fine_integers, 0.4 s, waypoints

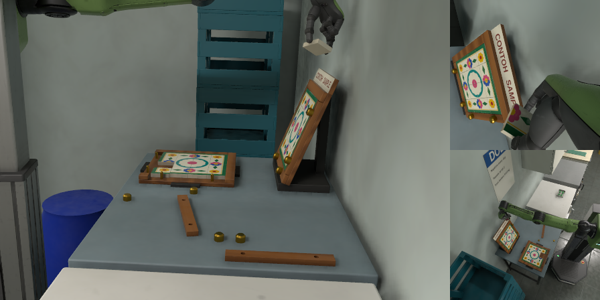R 52 -808 1229, -45 28 -85, 31 -84 -45, 31, tips 14 15 124, 14 76 125, 6 45 62, -11 43 56. Base. Camera -1105 -427 1283, 95 -12 -27, -12 -99 3
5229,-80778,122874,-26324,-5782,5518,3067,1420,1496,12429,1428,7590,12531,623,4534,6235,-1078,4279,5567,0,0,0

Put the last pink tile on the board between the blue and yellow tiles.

20166,-78174,117902,-26311,-3185,9607,1535,1512,3701,12028,1727,5291,12026,625,4537,6227,-1029,4241,5600,-3,2,-1
